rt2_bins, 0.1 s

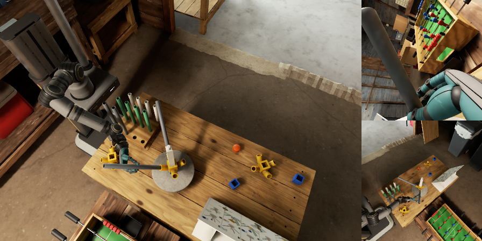R 653 -245 945, 97 0 25, 15 -82 -55, 14, tips 10 22 107, 19 49 105, 2 49 105. Base. Camera 1018 -410 1918, -28 42 -87, 86 51 -3

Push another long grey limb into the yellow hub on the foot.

0 130 129 127 128 128 128 255 128 128 128 128 128 128 128 128 128 128 128 128
